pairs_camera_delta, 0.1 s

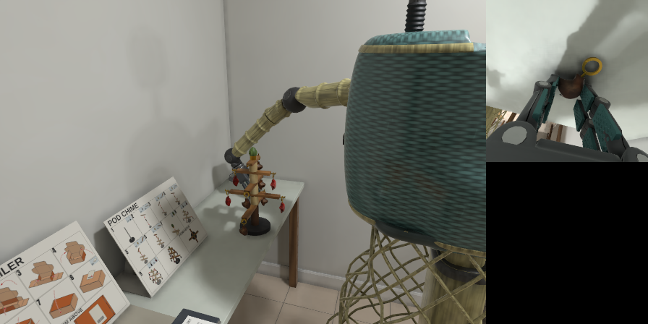R 60 166 1874, 50 86 11, 35 -32 88, 36. Base. Camera 803, -4 -94 -33

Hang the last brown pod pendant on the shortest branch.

position x=+0 y=-13 z=-5 rotation rx=-0.2 ry=-0.1 rz=+0.0 grip=-3 | base forward=+0 left=+0 turn_left=+0.0
